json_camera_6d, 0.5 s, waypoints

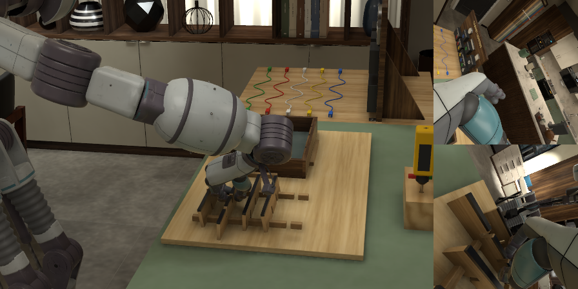R 36 120 1695, 15 53 83, -98 -5 21, 5, tips 21 44 153, 30 69 155, 5 69 154. L 72 -550 1722, 65 46 -61, -65 -10 -76, 119, tips 21 14 152, 30 -130 154, 6 -130 154. Camera 807, -3 -92 -38
{"right": {"position": [0.036, 0.120, 1.695], "rotation": [-0.158, 0.845, -0.511, -0.975, -0.053, 0.214], "gripper": 0.005, "thumb": [0.021, 0.044, 0.153], "index": [0.030, 0.069, 0.155], "middle": [0.005, 0.069, 0.154]}, "left": {"position": [0.072, -0.550, 1.722], "rotation": [0.407, -0.884, -0.229, -0.646, -0.101, -0.757], "gripper": 0.119, "thumb": [0.021, 0.014, 0.152], "index": [0.030, -0.130, 0.154], "middle": [0.006, -0.130, 0.154]}}

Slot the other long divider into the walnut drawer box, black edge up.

{"right": {"position": [0.036, 0.113, 1.692], "rotation": [-0.158, 0.845, -0.511, -0.975, -0.053, 0.214], "gripper": 0.000, "thumb": [0.023, 0.063, 0.147], "index": [0.030, 0.056, 0.150], "middle": [0.006, 0.065, 0.152]}, "left": {"position": [0.072, -0.550, 1.722], "rotation": [0.407, -0.884, -0.229, -0.645, -0.101, -0.757], "gripper": 0.119, "thumb": [0.021, 0.014, 0.152], "index": [0.030, -0.130, 0.154], "middle": [0.006, -0.130, 0.154]}}
